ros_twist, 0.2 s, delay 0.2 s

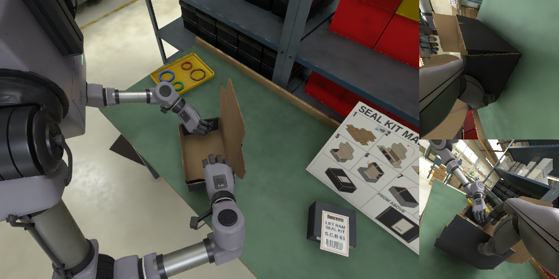R 313 -160 152, 4 47 -88, 8 88 48, 55, tips 15 13 124, 24 84 125, 5 84 125, -14 84 121, -36 83 110. L 356 101 30, 72 2 -69, 3 100 6, 4, tips 12 -37 123, 21 -55 124, 5 -56 124, -12 -55 121, -29 -54 109. Base. Camera 275 -452 841, 8 52 -85, 96 -26 -6

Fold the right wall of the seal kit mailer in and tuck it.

right_twist: {linear: {x: -0.022, y: -0.216, z: -0.038}, angular: {x: 0.06, y: -0.01, z: 0.00}}
right_gripper: {position: 0.060}
right_thumb: {thumb_x: -0.001, thumb_y: 0.006, thumb_z: 0.000}
right_index: {index_x: 0.000, index_y: 0.000, index_z: 0.000}
right_middle: {middle_x: 0.000, middle_y: 0.000, middle_z: 0.000}
right_ring: {ring_x: 0.000, ring_y: 0.000, ring_z: 0.000}
right_little: {little_x: 0.000, little_y: 0.000, little_z: 0.000}
left_twist: {linear: {x: 0.000, y: 0.000, z: 0.000}, angular: {x: 0.00, y: 0.00, z: 0.00}}
left_gripper: {position: 0.000}
left_thumb: {thumb_x: 0.000, thumb_y: 0.000, thumb_z: 0.000}
left_index: {index_x: 0.000, index_y: 0.000, index_z: 0.000}
left_middle: {middle_x: 0.000, middle_y: 0.000, middle_z: 0.000}
left_ring: {ring_x: 0.000, ring_y: 0.000, ring_z: 0.000}
left_little: {little_x: 0.000, little_y: 0.000, little_z: 0.000}
cmd_vel: {linear: {x: 0.000, y: 0.000}, angular: {z: 0.00}}
